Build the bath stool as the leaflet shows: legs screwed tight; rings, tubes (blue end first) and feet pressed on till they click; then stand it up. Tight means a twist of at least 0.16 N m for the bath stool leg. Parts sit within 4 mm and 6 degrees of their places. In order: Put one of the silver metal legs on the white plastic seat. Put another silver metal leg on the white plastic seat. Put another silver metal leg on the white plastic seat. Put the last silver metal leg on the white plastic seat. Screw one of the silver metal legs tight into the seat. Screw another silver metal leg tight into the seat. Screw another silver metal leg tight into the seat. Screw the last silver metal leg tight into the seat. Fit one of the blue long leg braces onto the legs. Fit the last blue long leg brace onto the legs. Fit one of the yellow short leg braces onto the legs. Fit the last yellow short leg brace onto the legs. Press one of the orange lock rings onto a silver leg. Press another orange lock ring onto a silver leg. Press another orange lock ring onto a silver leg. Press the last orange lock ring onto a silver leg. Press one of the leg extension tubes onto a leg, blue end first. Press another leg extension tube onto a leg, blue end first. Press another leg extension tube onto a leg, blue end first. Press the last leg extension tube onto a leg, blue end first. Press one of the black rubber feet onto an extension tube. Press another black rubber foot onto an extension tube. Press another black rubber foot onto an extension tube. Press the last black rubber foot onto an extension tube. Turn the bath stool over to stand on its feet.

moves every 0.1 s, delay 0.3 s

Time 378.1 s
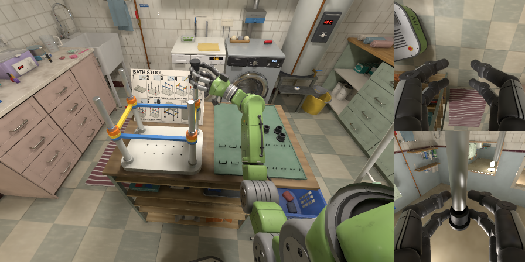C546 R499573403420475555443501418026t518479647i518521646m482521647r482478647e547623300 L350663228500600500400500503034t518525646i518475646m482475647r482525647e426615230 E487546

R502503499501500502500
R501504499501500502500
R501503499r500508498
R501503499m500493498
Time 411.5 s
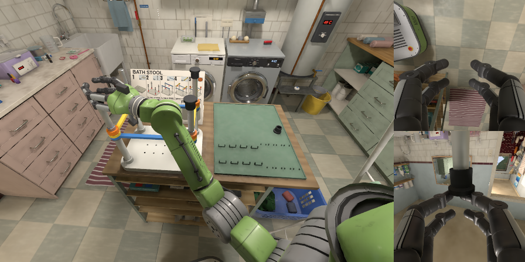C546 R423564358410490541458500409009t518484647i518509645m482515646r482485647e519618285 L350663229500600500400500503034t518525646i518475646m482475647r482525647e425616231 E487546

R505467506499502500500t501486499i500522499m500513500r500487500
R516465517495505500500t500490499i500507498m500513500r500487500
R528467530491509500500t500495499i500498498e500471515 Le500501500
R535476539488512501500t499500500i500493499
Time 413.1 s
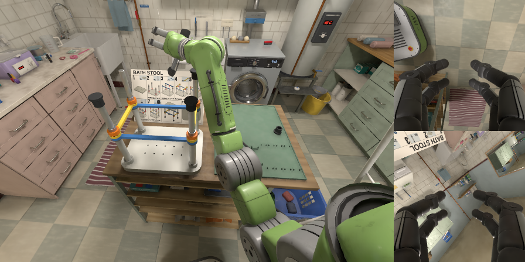C546 R472549412441512580431440459043t518471647i518530647m482529646r482470647e527593306 L350664228500600500400500503034t518525646i518475646m482475647r482525647e426617230 E487546

R555518516488516516500
R554521514489516517500
R554523512490517518500
R553526509491517519500
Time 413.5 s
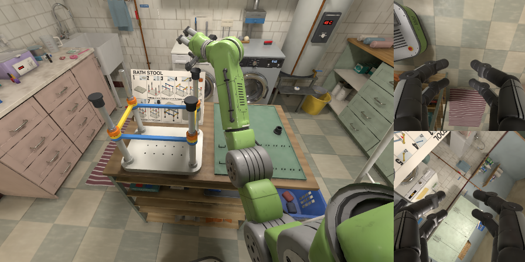C546 R499557423459518590444417492043t518471647i518530647m482529646r482470647e535593307 L350664228500600500400500503034t518525646i518475646m482475647r482525647e426617230 E487546

R553529506492517520500
R551531503493518521500
R550533501493518521500
R546533499495518521500
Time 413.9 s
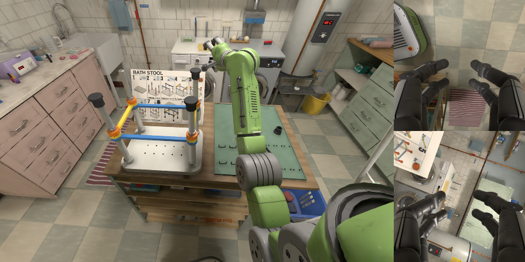C546 R519566427474522594467406513043t518471647i518530647m482529646r482470647e540596305 L350664228500600500400500503034t518525646i518475646m482475647r482525647e426617230 E487546

R542531497496517520500
R537528495497515518500
R534525494499514517500
R536529492500516518500
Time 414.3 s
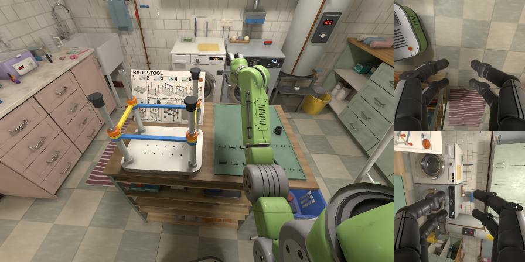C546 R541581428492525596503403526043t518471647i518530647m482529646r482470647e545602301 L350664228500600500400500503034t518525646i518475646m482475647r482525647e426617230 E487546

R541533490500519521500
R544536489502520524500
R546537488504520525500
R546538486505520526500
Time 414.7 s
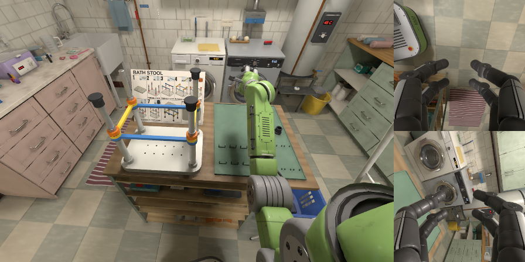C546 R557594425507527596536410523043t518471647i518530647m482529646r482470647e548608295 L350664228500600500400500503034t518525646i518475646m482475647r482525647e426617230 E487546

R545538485506521526500
R545537485508521525500
R545537485510521525500
R545538484512521525500
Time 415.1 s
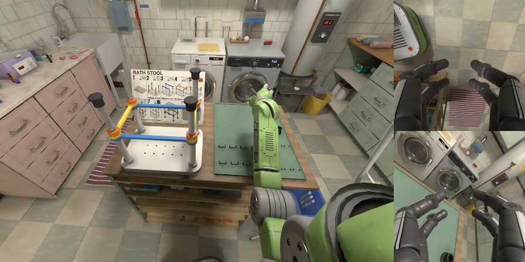C546 R577610420525528593572430502043t518471647i518530646m482529646r482470647e550614289 L350664228500600500400500503034t518525646i518475646m482475647r482525647e426617230 E487546

R544537484513521525500
R541534485514519523500
R536529487514516520500
R528523489511513515500
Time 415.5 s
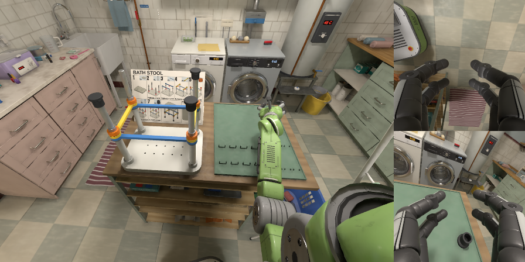C546 R597627413542527587588464469043t518471647i518530646m482529646r482470647e552621285 L350664228500600500400500503034t518525646i518475646m482475647r482525647e426617230 E487546

R520516492507509511500
R510508495504505506500
hold
R501499499
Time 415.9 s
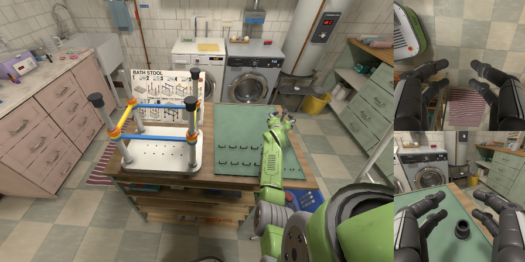C546 R612639408554525581584498445043t518471647i518530646m482529646r482470647e555628284 L350664228500600500400500503034t518525646i518475646m482475647r482525647e425617230 E487546

hold
R501501500
R501511501
R503521503
R503526504501501500500
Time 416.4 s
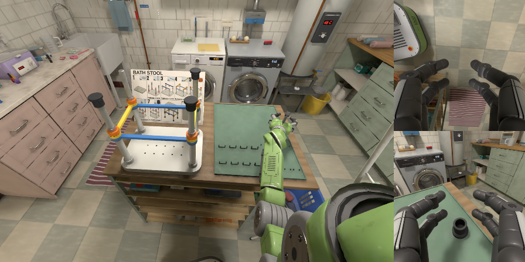C546 R613640407555525580583500444043t518471647i518530646m482529646r482470647e555628284 L350664228500600500400500503034t518525646i518475646m482475647r482525647e426617230 E487546

R503525504
R503523503
R503519502
R502511501
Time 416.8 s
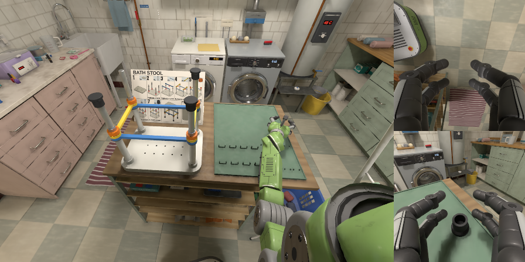C546 R614648409555524580582500443043t518471647i518530646m482529646r482470647e555631285 L350664229500600500400500503034t518525646i518475646m482475647r482525647e426617230 E487546

R501503500
hold
Rt500503500i500498500m500498500r500503500
Rt500506500i500495500m500495500r500505500
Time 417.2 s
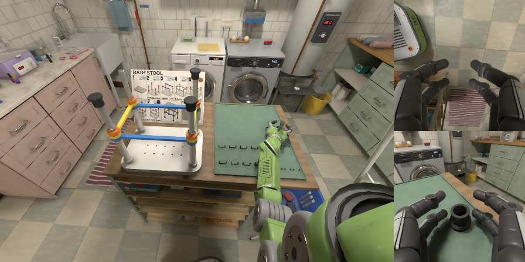C546 R615656410555524580582500443043t518471647i518530646m482529646r482470647e556633287 L350664228500600500400500503034t518525646i518475646m482475647r482525647e425617230 E487546

Rr500505500
Rt500506500i500495500m500495500r500505500
Ri500495500m500495500r500505500
Rt500503499i500497499m500497499r500504499
Rt500508497i500489497m500489497r500511496
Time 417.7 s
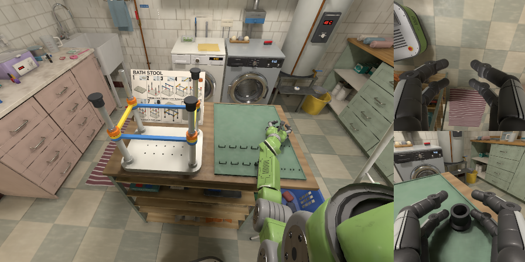C546 R615656410555524580582500443034t518476647i518526646m482525646r482475647e556633287 L350664228500600500400500503034t518525646i518475646m482475647r482525647e426617230 E487546

Rt501500500i500498500m500497500r500502500
Rt500498501i500500501
hold
Rm500497500r500502500
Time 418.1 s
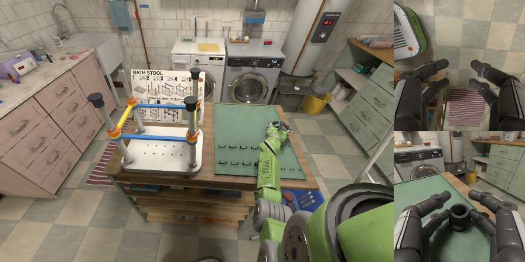C546 R615656410555524580582500443020t518483645i518519645m482522646r482479646e556633287 L350664228500600500400500503034t518525646i518475646m482475647r482525647e426617230 E487546

Rr500503499
hold
R500500499r500504499
Rm500496499
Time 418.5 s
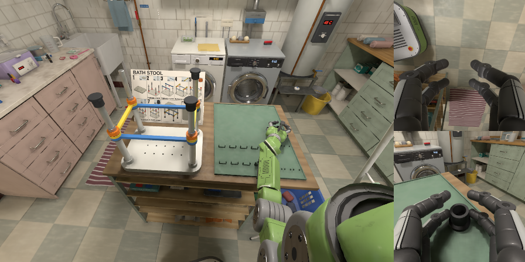C546 R615656410555524580582500443025t518479647i518520646m482522647r482477647e556633287 L350664228500600500400500503034t518525646i518475646m482475647r482525647e426617230 E487546

hold
Rr500504499
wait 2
R500484499m500495499r500505499
R500467499
R500456497500501500500
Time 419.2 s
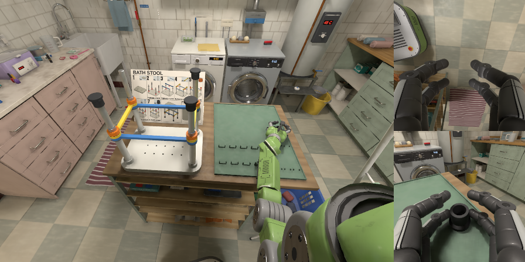C546 R615656410555524580582500443026t518479647i518521646m482522647r482478647e556633287 L350664228500600500400500503034t518525646i518475646m482475647r482525647e426617230 E487546

R499452494500502500500m500495498
R498446491501503501500
R498442487501504501500r500505499
R497440485501504501500
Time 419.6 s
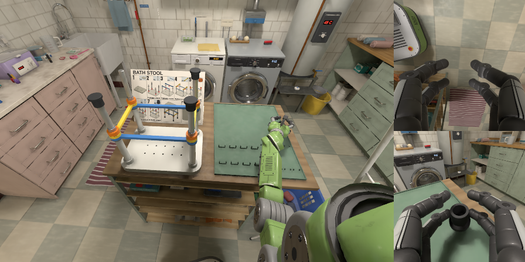C546 R615642409556524579582500442026t518479647i518521646m482522647r482478647e556629286 L350664228500600500400500503034t518525646i518475646m482475647r482525647e426617230 E487546

R496440484501503501500r500506498
R496444484m500495499
R497448485500501501500
R498456488500500501500
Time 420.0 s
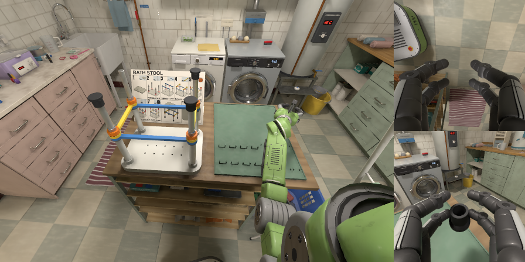C546 R614620405559524577579502439026t518479647i518521646m482521646r482478647e555624285 L350664228500600500400500503034t518525646i518475646m482475647r482525647e426617230 E487546

R498462490
R497460489499499500500
R495452487499498500500
R495449486499497500500e504485510
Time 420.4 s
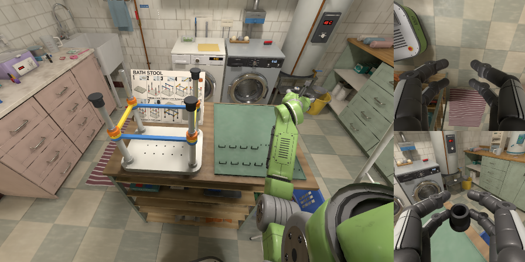C546 R612598399560524577578503438026t518479647i518521646m482522647r482479647e555618285 L350664229500600500400500503034t518525646i518475646m482475647r482525647e426617230 E487546

R495452487499496499500m500494499e504494508 Le500497500
R496461490499497498500r500506499e505487510 Le501497500
R498472493499498499500e504489509
R500486496
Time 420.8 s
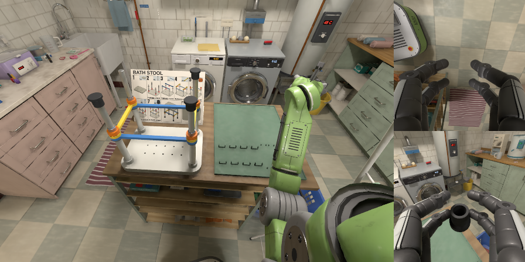C546 R610578394558525578580502440026t518479647i518521646m482522647r482479647e556611288 L350663228500600500400500503034t518525646i518475646m482475647r482525647e426617230 E487546

R501495498m500493498r500506498
hold
R500499498
hold
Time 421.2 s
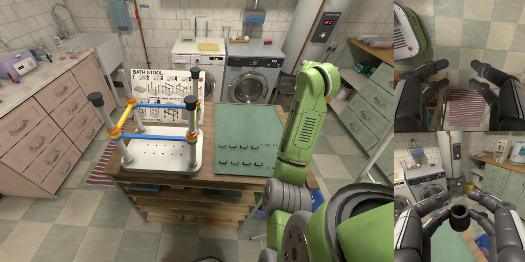C546 R608566391555525580582500443026t518479647i518521646m482522647r482479647e557607291 L350663229500600500400500503034t518525646i518475646m482475647r482525647e426616230 E487546

hold
B501502500
B501504500
B502505500
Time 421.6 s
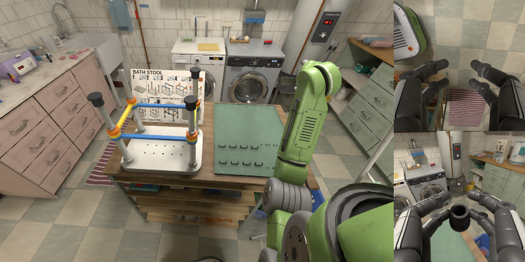C546 R608566391555525580582500443026t518479647i518521646m482521647r482479647e557607291 L350663228500600500400500503034t518525646i518475646m482475647r482525647e426616230 E487546

B502506500
Rm500493498 B502508500
B502509500
B503509500
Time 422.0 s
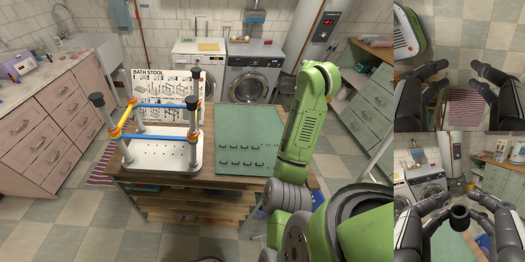C546 R608566391555525580582500443026t518479647i518521646m482521647r482479647e557607292 L350663229500600500400500503034t518525646i518475646m482475647r482525647e425616230 E487546

Rm500493497 B504509500
B504509500
R501500500 B503510500
Rr500507498 B503510500
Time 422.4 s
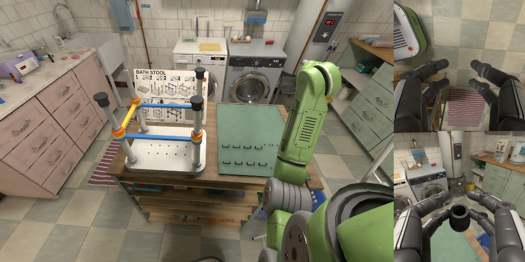C546 R608566391555525580582500443026t518479647i518521646m482521647r482479647e557607292 L350663229500600500400500503034t518525646i518475646m482475647r482525647e426616230 E487546

B503509500
Rm500494499 B503508500
B502507500
B502507500
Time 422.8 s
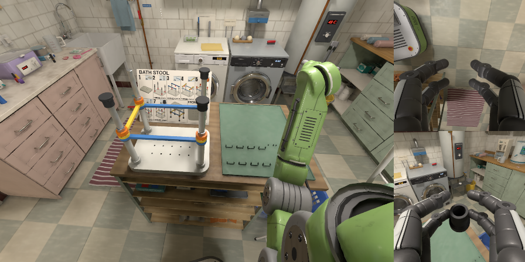C546 R608566391555525580582500443026t518479647i518521646m482521646r482478647e557607291 L350663228500600500400500503034t518525646i518475646m482475647r482525647e425616230 E487546

B502505501
Rr500507498 B501504500
hold
Rm500494499 B500501500
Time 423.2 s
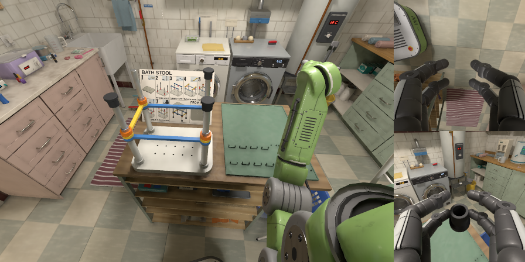C546 R608566391555525580582500443026t518479647i518521646m482521646r482479647e558607291 L350663228500600500400500503034t518525646i518475646m482475647r482525647e426616230 E487546

B501501501
B501502500
B501504500
B502505500
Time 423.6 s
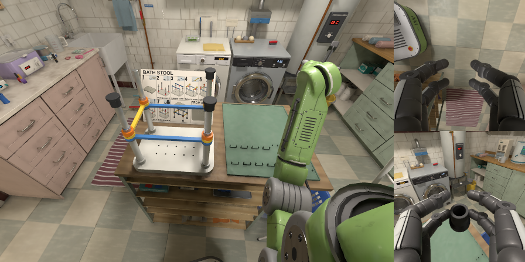C546 R608566391555525580582500443026t518479647i518521646m482521646r482479646e558607291 L350663228500600500400500503034t518525646i518475646m482475647r482525647e426616230 E487546

B502506500
B502507500
B503509500
B503509500
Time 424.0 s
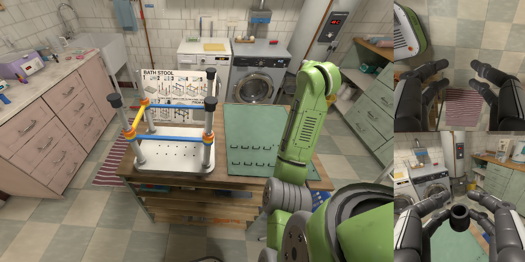C546 R608566391555525580582500443026t518479647i518521646m482521647r482479646e557607292 L350663229500600500400500503034t518525646i518475646m482475647r482525647e425616230 E487546

Rm500493498 B503509500
B503509500
Rr500507499 B503510500
B503510500
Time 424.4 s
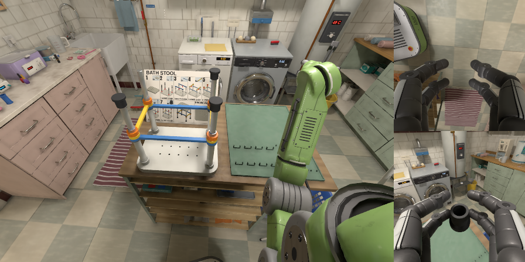C546 R608566391555525580582500443026t518479647i518521646m482521647r482479646e557607292 L350663229500600500400500502034t518525646i518475646m482475647r482525647e425616230 E487546

B503509500
Rr500508498 B503508500
B503507500
B502506500
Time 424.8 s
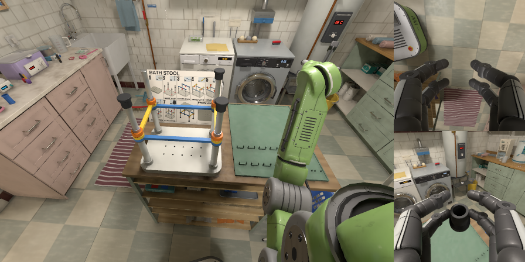C546 R608566391555525580582500443026t518479647i518521646m482521647r482479647e557607291 L350663228500600500400500503034t518525646i518475646m482475647r482525647e426616230 E487546

B502505500
B501504500
B501503500
Rr500507497
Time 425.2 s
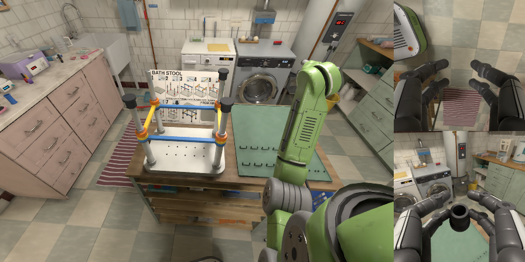C546 R608566391555525580582500443026t518479647i518521646m482521647r482479647e558607291 L350663228500600500400500503034t518525646i518475646m482475647r482525647e426616230 E487546

hold
B500502500
B501504500
B502505500
